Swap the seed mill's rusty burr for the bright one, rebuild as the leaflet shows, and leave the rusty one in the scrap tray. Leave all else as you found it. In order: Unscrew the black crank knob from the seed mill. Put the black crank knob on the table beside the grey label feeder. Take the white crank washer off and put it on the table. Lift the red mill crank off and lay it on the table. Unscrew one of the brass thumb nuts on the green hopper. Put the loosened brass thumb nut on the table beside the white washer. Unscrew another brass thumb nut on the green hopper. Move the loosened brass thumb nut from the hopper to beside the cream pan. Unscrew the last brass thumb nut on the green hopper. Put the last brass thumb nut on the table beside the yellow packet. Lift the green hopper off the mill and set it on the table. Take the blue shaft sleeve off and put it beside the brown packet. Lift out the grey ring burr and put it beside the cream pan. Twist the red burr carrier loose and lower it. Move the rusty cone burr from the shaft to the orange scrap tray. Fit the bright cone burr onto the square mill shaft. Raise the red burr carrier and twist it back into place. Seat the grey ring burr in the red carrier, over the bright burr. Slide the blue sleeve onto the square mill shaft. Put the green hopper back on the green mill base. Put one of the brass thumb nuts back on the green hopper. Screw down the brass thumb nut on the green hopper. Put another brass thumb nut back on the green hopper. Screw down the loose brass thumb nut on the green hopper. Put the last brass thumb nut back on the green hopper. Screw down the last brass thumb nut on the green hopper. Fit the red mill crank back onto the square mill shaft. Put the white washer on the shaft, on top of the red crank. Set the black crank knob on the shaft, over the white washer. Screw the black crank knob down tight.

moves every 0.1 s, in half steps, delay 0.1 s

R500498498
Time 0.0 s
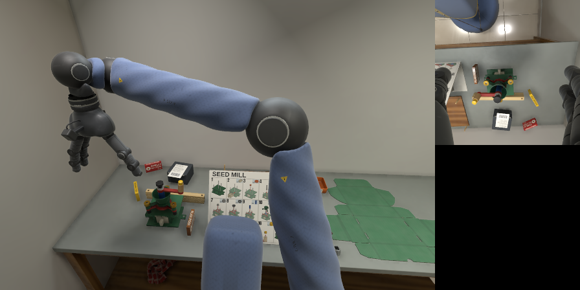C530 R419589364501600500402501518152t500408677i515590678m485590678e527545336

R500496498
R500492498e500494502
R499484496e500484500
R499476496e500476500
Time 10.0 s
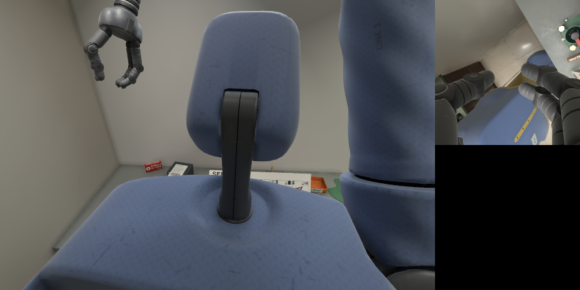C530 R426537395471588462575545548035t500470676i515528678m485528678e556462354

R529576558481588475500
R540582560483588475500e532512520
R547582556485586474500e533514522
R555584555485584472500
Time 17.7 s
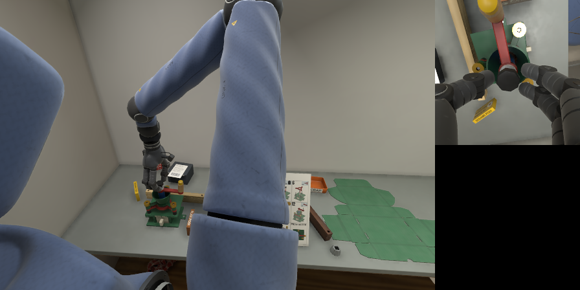C530 R436647412500600500466500406035t500470676i515528678m485528678e516495369

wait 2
Rt500503500i500496500m500496500
Rt500504500i500495500m500495500
Rt500504500
Rt500504500i500495500m500495500
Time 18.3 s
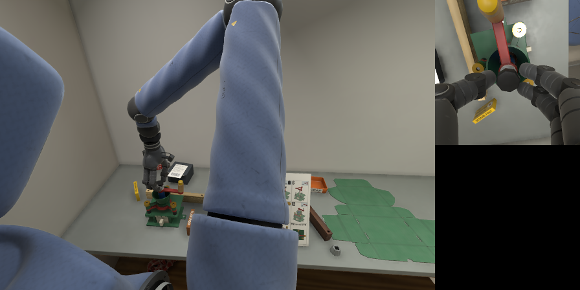C530 R436647412500600500466500406028t500473676i515524678m485524678e516495370

Rt500499500i500495500m500495500
Ri500495500m500499500
Rt500507498i500495498m500495498
Rt500524491i500485494m500484494
Rt500536483i500474488m500473488
Rt500529487i500478491m500478491
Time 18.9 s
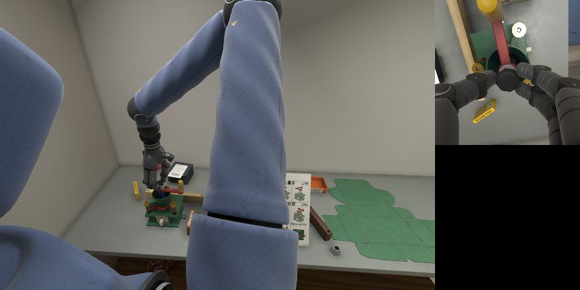C530 R436647412500600500466500406023t500476676i515520678m485522678e516495370

R497496496500496500500t500527488m500477491
R497496496500470500500t500528488i500478491
R497496496502442500500t500530486i500476490m500475490
R497496496502428498500t500534483i500473488m500473488e475480486
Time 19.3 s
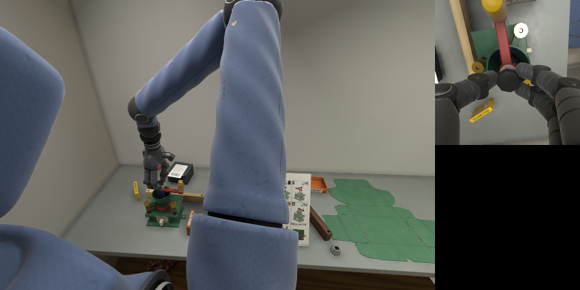C530 R436647412500600500482500402021t500476676i515520677m485521677e515494369

R497496496500430498500t500537480i500471486m500470486
R497496496500458500500
R497496496500484500500
hold
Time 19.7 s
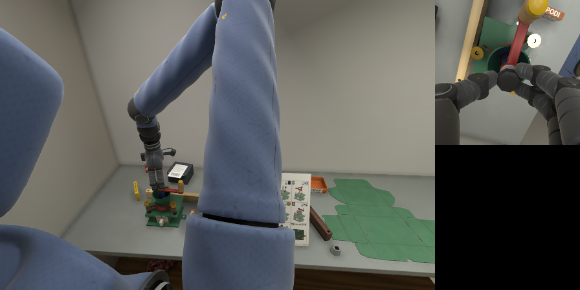C530 R436647412500600500521500402021t500476676i515519677m485520677e511491367

hold
Rt500520492i500485494m500484494
Rt500500501i500499500m500499500
Rt500499500i500501500m500501500
Rt500498500i500503500m500503500
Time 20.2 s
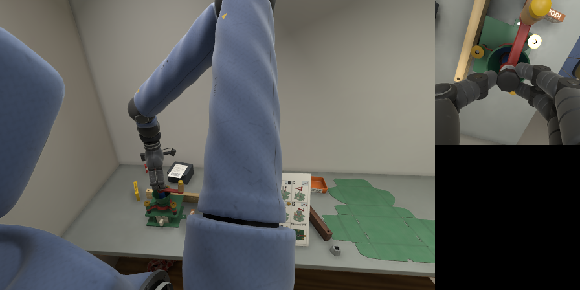C530 R436647412500600500521500402024t500474677i515520678m485522678e511491366

Rt500498499i500504500m500504500
Rt500498499
Rt500498499i500503500
hold
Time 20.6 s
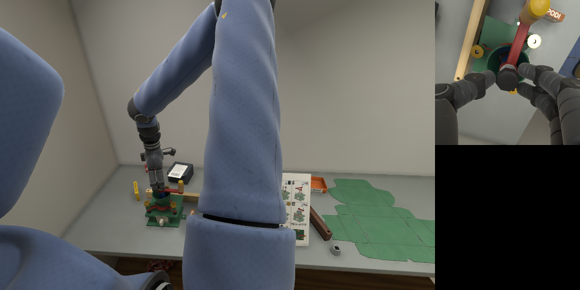C530 R436647412500600500521500402031t500471676i515524678m485525678e511491367

Rt500500501i500503500m500503500
Rt500500501i500503500
R498498498500518500500t500500501i500503500e503504504
R498498498500546500500
R513498495500548500500
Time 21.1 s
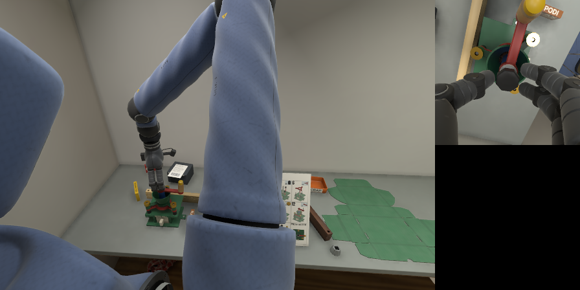C530 R436647412500600500505500400034t500471677i515528678m485528678e512492367

R540498495500526500500
R540496484
R519498470t500499500e515492491
R485498474
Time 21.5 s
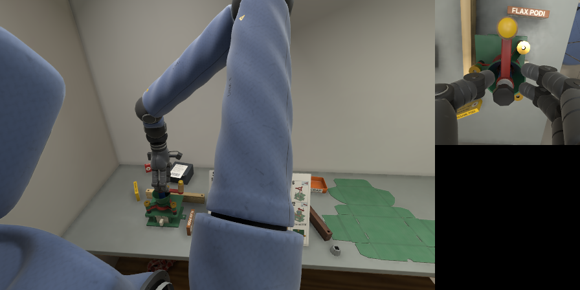C530 R443647408499600500493500400035t500471677i515528678m485528678e520491366

R454496492
R438498504
R426500498t500505499
R442500505t500510498e458510514
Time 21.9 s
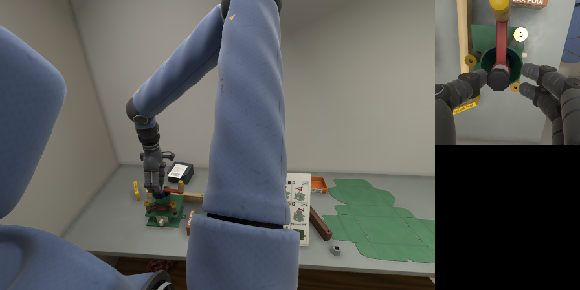C530 R432647409500600500493500400042t500463678i515528678m485528678e511493368

R475498531t500510498e476512511
R512496542t500503499e506510509
R544498526t500499500e531506502
R560500507t500498501i500499500e546498493
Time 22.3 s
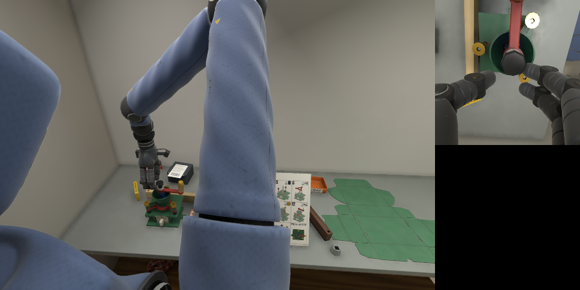C530 R433647415500600499493499400037t500472676i515535679m485528678e510493369

R566500496i500492499e551494488
R550498476i500493499
R522500455i500498500m500492499
R484498456
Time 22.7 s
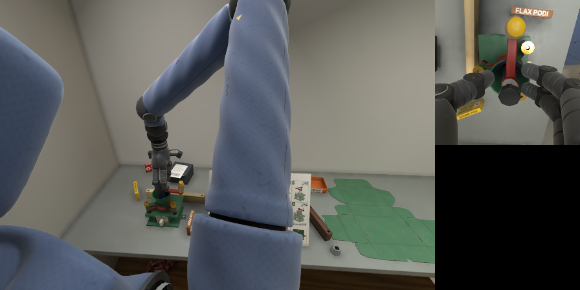C530 R443647410499600500493500400036t500470677i515528678m485529678e520491366

R454496482i500501500m500499500
R437498500
R426500498t500504499e446510514
R442500505t500510498
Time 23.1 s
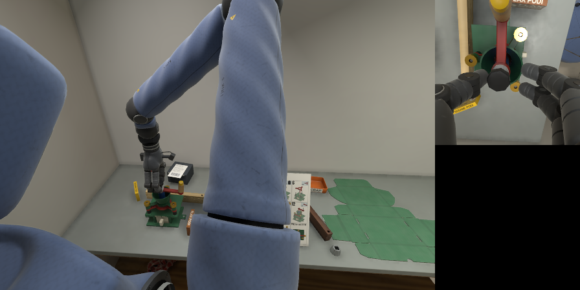C530 R432647409500600500493500400042t500463678i515528678m485528678e511492368

R473498531t500510498
R512496542t500503499
R546498526t500499500
R562498505e543496492
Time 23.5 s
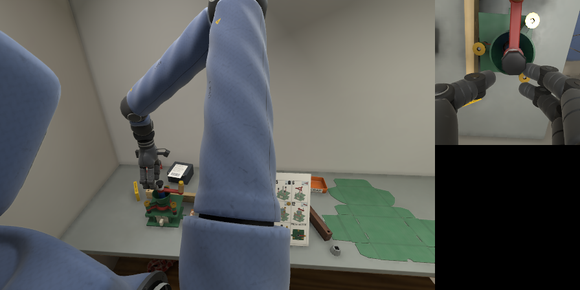C530 R433646415500600499493499400037t500471676i515535679m485528678e511494369

R566500496i500492499e546492487
R549500479
R522500455i500498500m500492499
R486498456
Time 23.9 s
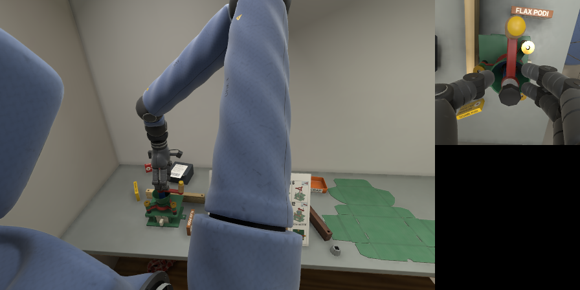C530 R443647410499600500493500400036t500470676i515528678m485529678e520491366

R454496482i500501500m500499499
R451498499e461506511
R467500500m500501500
R487500494t500509499
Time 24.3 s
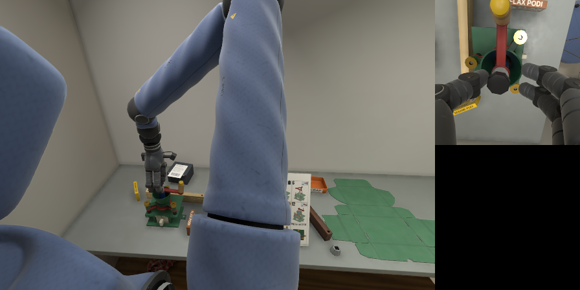C530 R437646409500600500493500400043t500463678i515529678m485528678e514491367

Rt500510499
Rt500512498
R488500492t500514498
R464502491t500515497
